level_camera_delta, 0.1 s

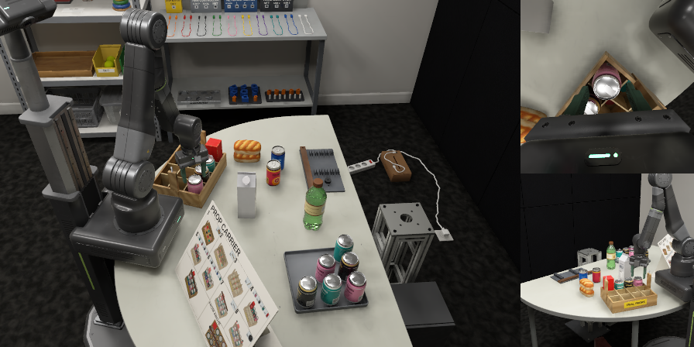R -230 1059 1209, 0 100 0, -88 0 -47, 65. Base. Camera 1184, 1 65 76, 100 -2 0

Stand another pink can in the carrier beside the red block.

R506467491500492500500 B500500500
